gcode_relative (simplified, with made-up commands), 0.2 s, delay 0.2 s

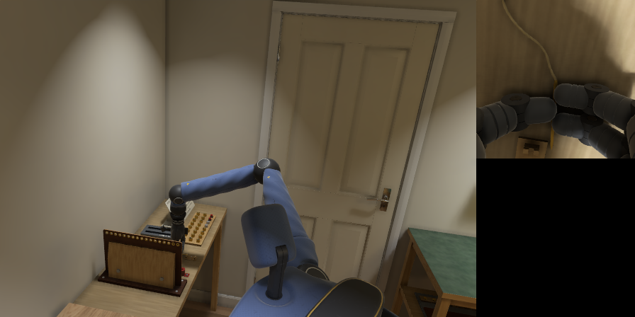R 843 -367 1, 0 0 -100, 61 -80 0, 0, tips 0 -11 158, 15 8 159, -15 8 159. Base. Camera -315 643 1073, 59 -73 -33, -76 -64 7

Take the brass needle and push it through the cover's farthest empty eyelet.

G91 G1 X0.2 Y-0.1 Z4.1
